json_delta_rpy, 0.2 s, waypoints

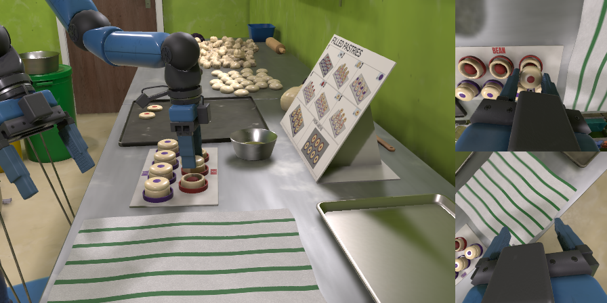R 395 -479 171, 50 -27 -82, -48 -88 0, 94. L 551 -173 75, 6 -1 -100, -12 -99 0, 47. Base. Camera 681 -1099 456, -5 93 -37, 100 5 -1

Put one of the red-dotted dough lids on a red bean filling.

{"right": {"position": {"x": 0.4, "y": 0.3, "z": 0.4}, "rotation": {"roll": 0.3, "pitch": 0.1, "yaw": 0.7}}, "left": {"position": {"x": -0.2, "y": -0.2, "z": -6.0}, "rotation": {"roll": -0.2, "pitch": -0.2, "yaw": -0.1}}, "base": {"forward": 0.0, "left": -0.8, "turn_left": 0.0}}
